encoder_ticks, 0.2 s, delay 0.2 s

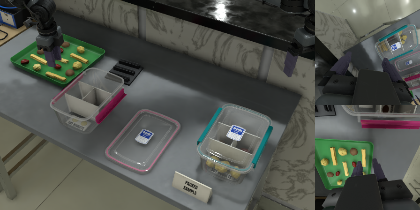R joints -26 43 -81 99 30 -48 7, -85 -190 910, 0 1 -100, 80 -60 0, 33. L joints 10 5 27 90 1 -101 -28, 445 457 1100, 0 0 -100, 0 -100 0, 94. Torso joints 755. Base. Camera 1132 -232 1778, -68 25 -69, 34 94 1
1756,2538,1121,3169,2394,1498,2126,33,2161,2108,2352,3067,2063,901,1725,94,755,0,0,2048

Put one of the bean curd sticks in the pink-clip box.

1721,2483,1158,3046,2374,1580,2244,33,2161,2108,2351,3067,2063,901,1725,94,755,0,0,2048
